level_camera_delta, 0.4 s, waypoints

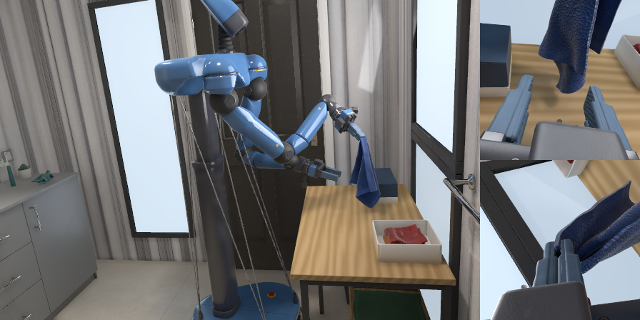R 472 361 1597, 44 61 -66, -33 79 52, 4. L 384 549 1672, 86 28 -43, -44 0 -90, 56. Base. Camera 712, -3 25 97, 99 11 0

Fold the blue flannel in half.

R508501510500505500499 L500495490497497493500 B500500500
